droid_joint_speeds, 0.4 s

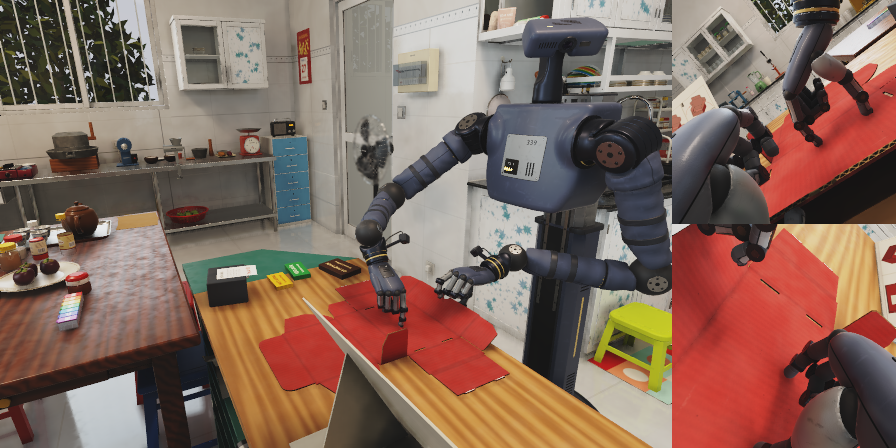R joints 47 26 -65 82 78 -59 -47, 506 -31 757, 1 -1 -100, 5 100 0, 43, tips 15 8 125, 14 88 125, 6 44 73, -10 41 64, -22 39 58. L joints -19 13 -45 118 -66 -48 66, 388 35 786, 59 -3 -80, -80 4 -59, 31, tips 17 -15 108, 16 -78 108, 6 -44 74, -10 -40 66, -21 -39 60. Torso joints 679. Base. Camera 1054 768 1299, -42 -86 -29, -89 45 -3

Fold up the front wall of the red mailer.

[0.00, 0.00, 0.00, 0.01, 0.00, 0.00, 0.00, 0.47, 0.000, 0.000, 0.000, 0.000, 0.000, 0.000, 0.000, 0.000, 0.000, 0.000, 0.000, 0.000, 0.000, 0.000, 0.000, 0.53, -0.01, 0.20, 0.17, 1.15, -0.79, -0.69, 0.70, -0.001, -0.005, 0.000, 0.000, 0.004, -0.001, 0.000, 0.000, 0.000, 0.000, 0.000, 0.000, 0.000, 0.000, 0.000, 0.001, 0.000, 0.000, 0.000]
